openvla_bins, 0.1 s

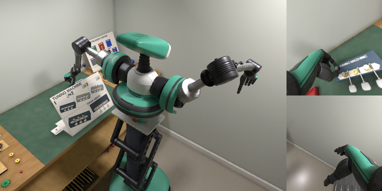R 588 -49 1185, -5 78 62, 60 -48 64, 96, tips 15 -12 123, 21 106 124, 4 106 125, -13 107 122, -28 104 102. L -633 -114 1754, -10 77 63, 88 36 -30, 6, tips 16 -31 124, 16 -62 124, 6 -43 74, -10 -40 66, -21 -39 59. Base. Camera 1092, 5 -78 -62

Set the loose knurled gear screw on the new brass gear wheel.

128 128 128 128 128 128 255 128 128 128 128 128 128 128 128 128 128 128 128 128 128 128 128 128 128 128 128 128 4 128 124 127 129 132 127 128 128 127 127 128 127 128 129 127 128 128 128
